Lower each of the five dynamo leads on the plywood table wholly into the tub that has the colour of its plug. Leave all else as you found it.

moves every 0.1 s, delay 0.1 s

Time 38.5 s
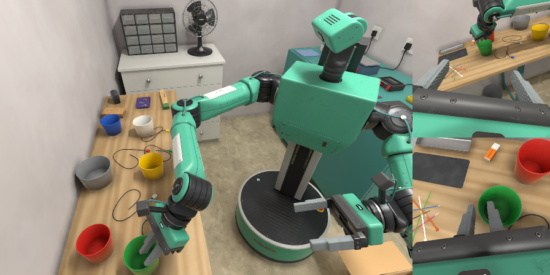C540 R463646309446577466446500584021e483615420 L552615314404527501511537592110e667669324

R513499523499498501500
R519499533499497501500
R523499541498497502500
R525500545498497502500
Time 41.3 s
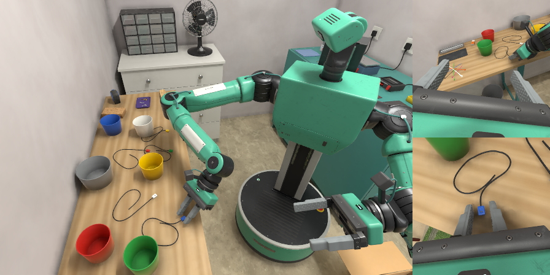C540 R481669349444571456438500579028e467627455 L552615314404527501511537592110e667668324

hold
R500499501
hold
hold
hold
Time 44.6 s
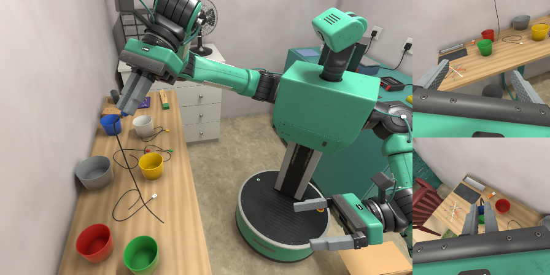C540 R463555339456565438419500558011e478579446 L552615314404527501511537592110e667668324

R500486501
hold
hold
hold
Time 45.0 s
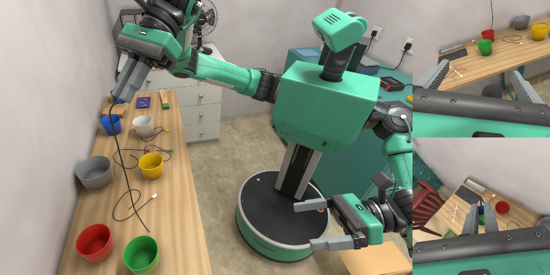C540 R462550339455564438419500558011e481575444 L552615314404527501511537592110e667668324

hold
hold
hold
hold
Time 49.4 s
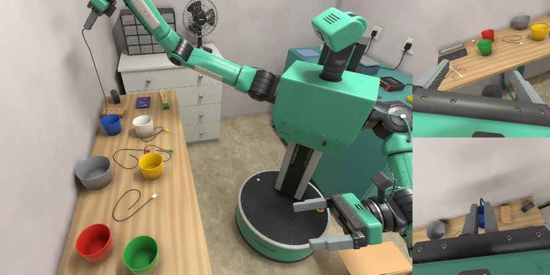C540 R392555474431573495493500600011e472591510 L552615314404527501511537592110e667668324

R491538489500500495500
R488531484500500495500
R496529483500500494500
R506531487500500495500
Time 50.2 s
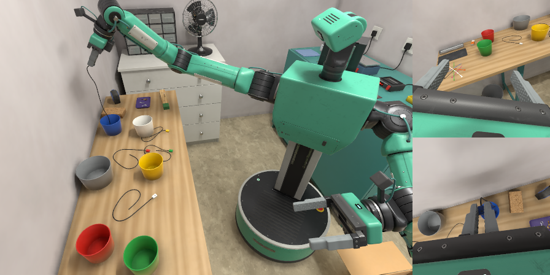C540 R390585463443582496492500600011e471602514 L552615315404527501512537592110e667668324

R492537490500500494500
R492541494500500495500
R493544496500500495500
R496546498501500495500
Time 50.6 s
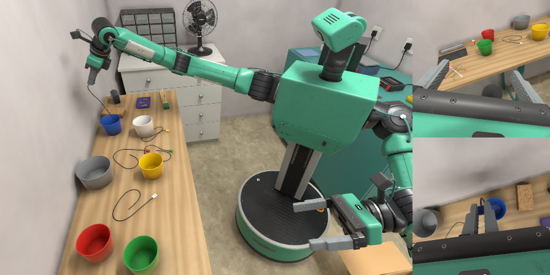C540 R386605458451587496493500600011e470605514 L552615314404527501511537592110e667668324

R502546502501500495500
R510545506500500496500
R515542506499500497500
R516537503499500497500
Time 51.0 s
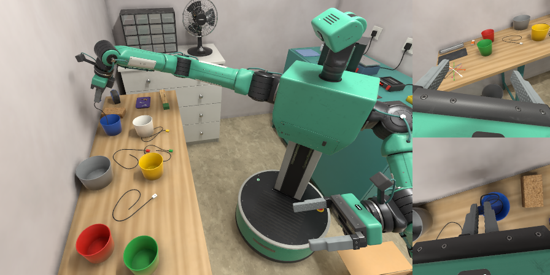C540 R387625458457590497493500600011e472611519 L552615314404527501512537592110e667668324

R514528496500499496500
R510520492501499496500
R502516494500500497500
R493515500500500497500
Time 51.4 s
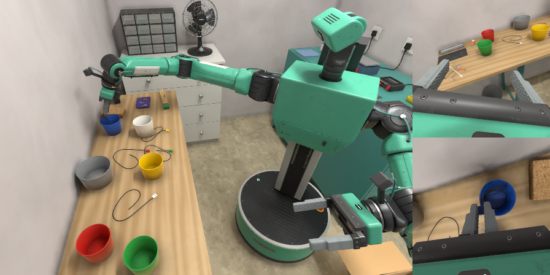C540 R391636457461592497492500600011e473614523 L552615314404527501511537592110e667668324

R490516509500500497500
R492515514500500497500
R496508512
R500501505
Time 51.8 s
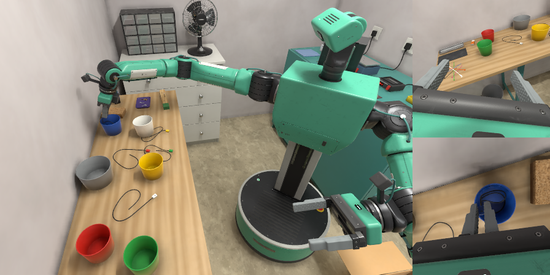C540 R387644460466594497493500600011e473614522 L552615315404527501512537592110e667669324

hold
hold
hold
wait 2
R502497499
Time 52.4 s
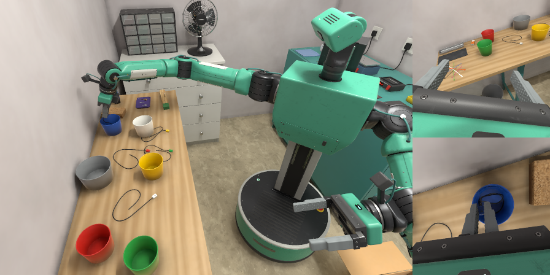C540 R387644461466594497493500600011e473615523 L552615314404527501511537592110e667669324

hold
hold
hold
R502507508500500499500
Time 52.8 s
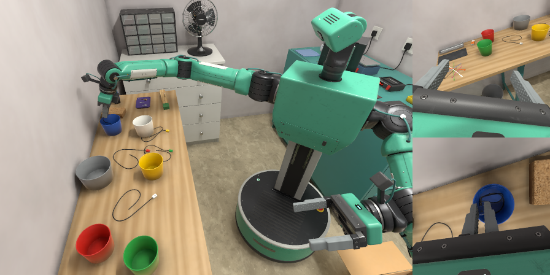C540 R387644460466594497493500600011e473614523 L552615314404527501511537592110e667669324

R503517514500500498500
R502528515500500497500
R502535512500500496500
R502534507500500497500
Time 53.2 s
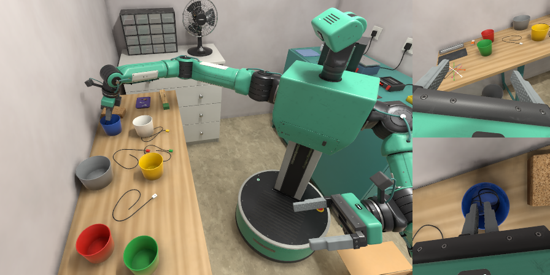C540 R388653465469595497493500600011e475616526 L552615315404527501512537592110e667669324

R502528504500500497500
R502518502
R501510501
R501503500
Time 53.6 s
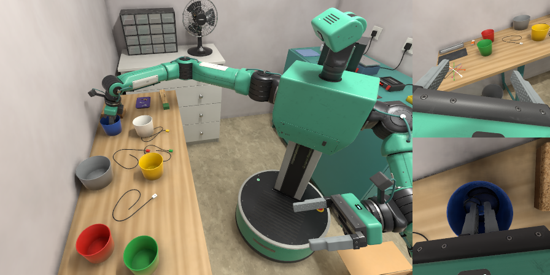C540 R388664466473596498492500600011e475617527 L552615314404527501512537592110e667668324

hold
hold
R502498500500500500510
R502498500500500500508
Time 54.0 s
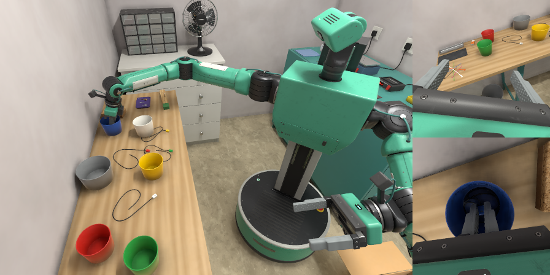C540 R388665466473596497493500600011e475617527 L552615314404527501512537592110e667669324

hold
R501498501
hold
hold
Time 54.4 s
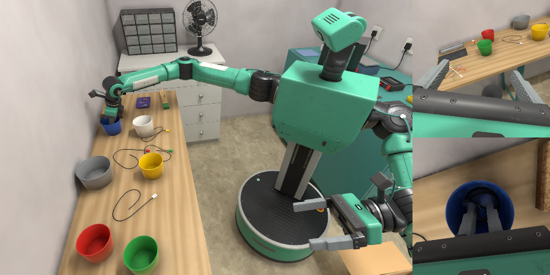C540 R388664466473596498492500600019e475617527 L552615314404527501511537592110e667669324

hold
hold
R501497500 L502497500
R501491500e499490498 L502491500e496494501
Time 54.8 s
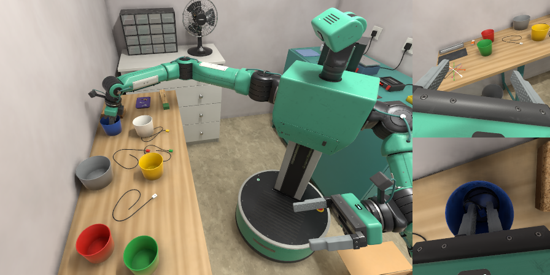C540 R388664466473596497493500600019e475617527 L552615314404527501511537592110e667669324

R501482500e499482498 L501483501e496486501
R502474500e499478498 L501476501e497479500
R502473501e499479497 L502473501e497476498
R501476500e499480497 L502476500e498478499
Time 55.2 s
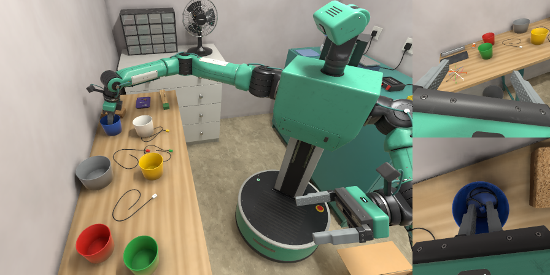C540 R388658466473596497492500600019e475611527 L552609315404527501511537592110e666663324

R501478500e499480497 L501478500e499479500
R501479500e499478498 L501479500e499479501
R501477500e499477498 L502478501e499479501
R502477500e499478498 L502479501e500480501
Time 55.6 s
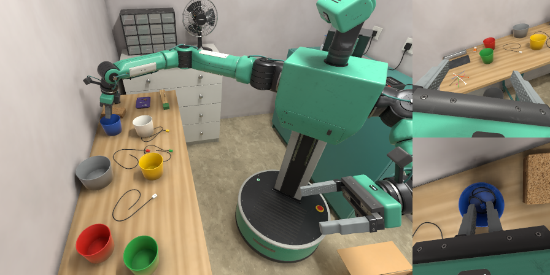C540 R388648466473596498492500600019e475602527 L552598314404527501512537592110e666653324

R502482500e499478498 L502483500e501482502
R501490501e499486498 L502491500e501490502
hold
hold
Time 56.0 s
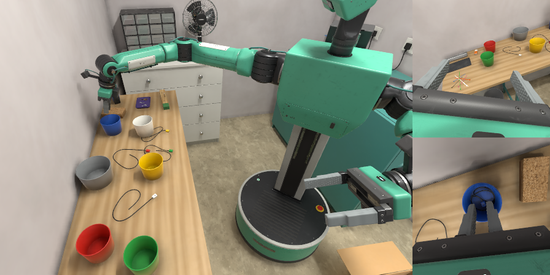C540 R388642466473596497492501600019e475594527 L552593315404527501511537592110e667646325

hold
R502498500
R503498500500500501510
R505499501
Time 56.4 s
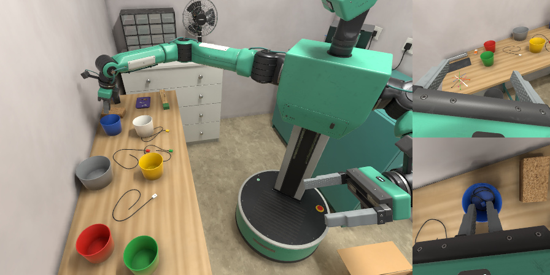C540 R388642466473596497492501600019e475594527 L552593314404527501512537592110e667647325

R510499502500500503500
R520500504500499506500
R530502506499499509500
R539503508499499511500
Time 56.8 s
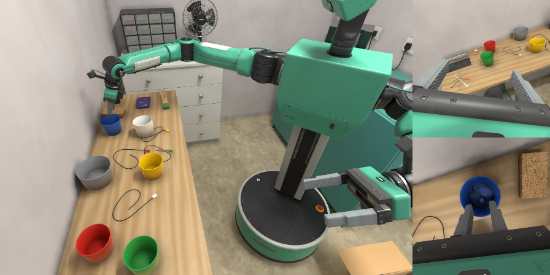C540 R393643467466594497492500600029e478595532 L552593314404527501512537592110e667647324

R544503509499499513500
R546503509498498514500 L501499500
R547504509498498513500
R543504508499498512500
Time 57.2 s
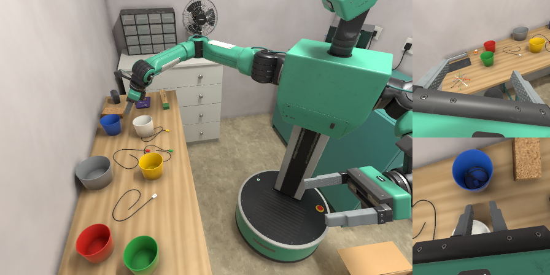C540 R412644471448586495490500600029e491597549 L552593314404527501512537592110e666647324

R538503507499499511500
R528501505499499508500
R519500504499499505500
R509500502
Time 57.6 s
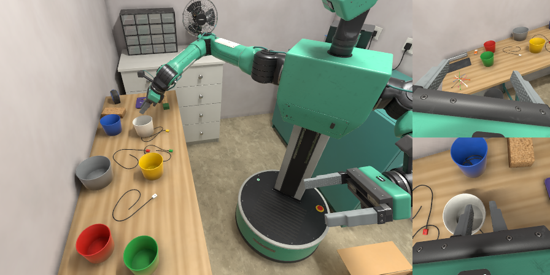C540 R425646474437577493489500599029e503597559 L552592315404527501511537592110e666647324

hold
hold
hold
R498503500
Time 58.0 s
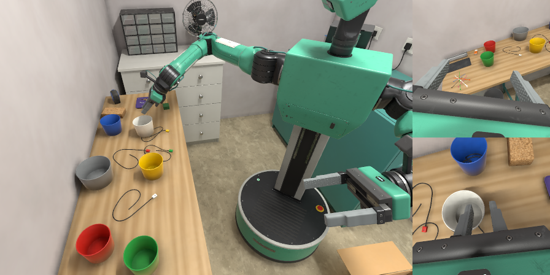C540 R427646474436577493488500599029e505597561 L552593314404527501512537592110e666647324

R494509500e495503496
R493517500
R495522501
R499520501
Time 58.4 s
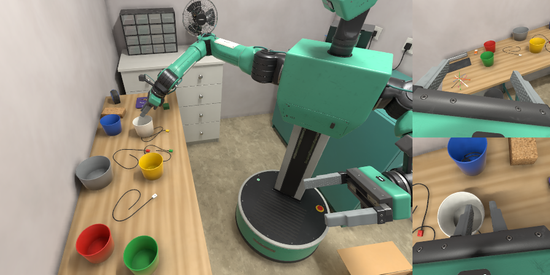C540 R424650474436577493488500599029e503598560 L552593314404527501511537592110e666646325

R501514500
R501507500
hold
hold
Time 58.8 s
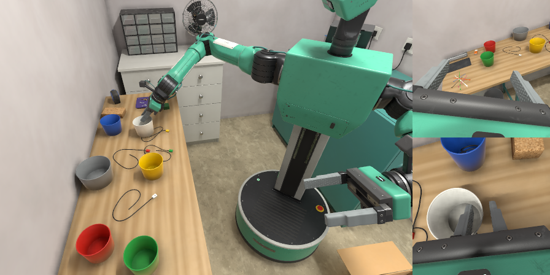C540 R423658474436577493488500599029e502597559 L552593314404527501511537592110e666646325

R502498500500500500471
hold
hold
hold
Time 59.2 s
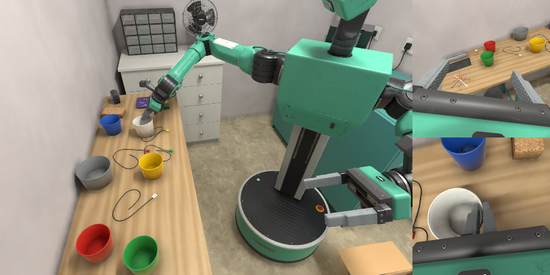C540 R424657474436577493488500599006e502597559 L552593314404527501511537592110e666646325

hold
hold
R501494501
R499489502
R491487507
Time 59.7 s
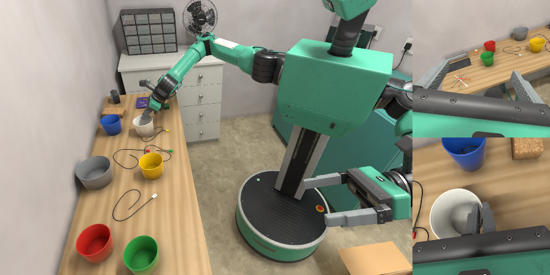C540 R423656474436577493488500599005e502597559 L552593314404527501512537592110e666646325

R483489512
R483497513e501502501
R486504511500500501500e500503500
R493508507
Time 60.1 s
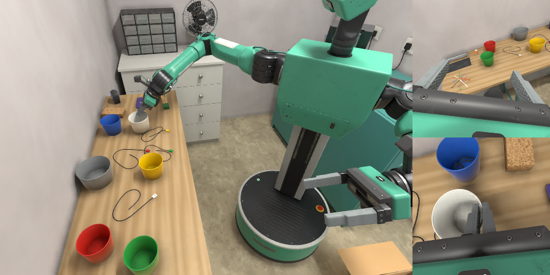C540 R417654479436577493488500599005e503597559 L552593315404527501512537592110e666647324

R499508502
R501505500
hold
hold
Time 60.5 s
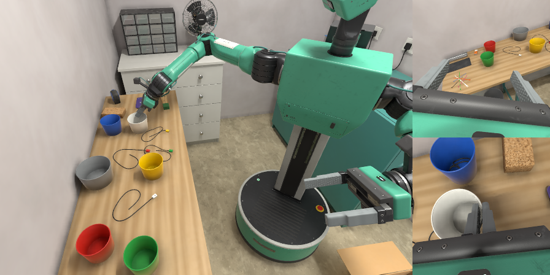C540 R416657480436576492489500599005e503598559 L552592315404527501511537592110e666646325

hold
R501501500501500500517
hold
hold
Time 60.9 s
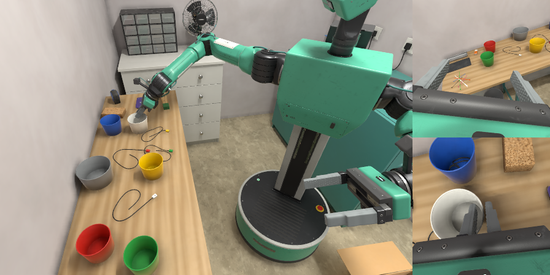C540 R415657480436576492488500599022e503598559 L552593314404527501511537592110e666646325

hold
R503495500
R503490501
R504483501
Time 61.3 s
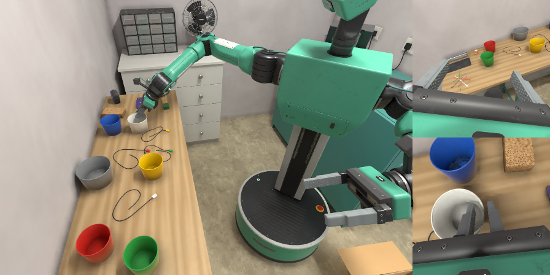C540 R416656480436576493488499599022e503598559 L552593314404527501511537592110e666646325

R505475500
R505474500
R504479501
R503487501
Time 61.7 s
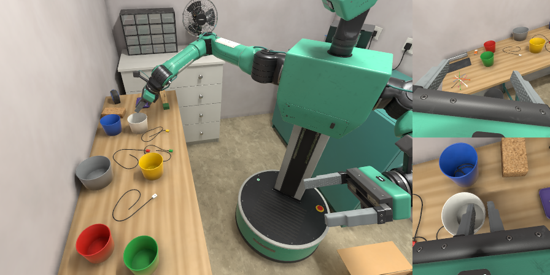C540 R417647480436576493488499599022e504597560 L552593314404527501511537592110e666646325

hold
hold
hold
R508498498500502500506
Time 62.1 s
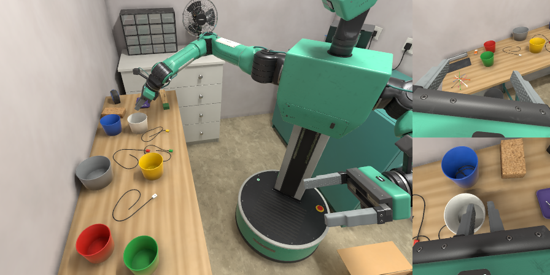C540 R417645480436576493488499599022e505597561 L552593315404527501512537592110e666646325

R516498495500505501500e498504498
R528498490500509503500
R539499486500513503500
R548501483500515503500
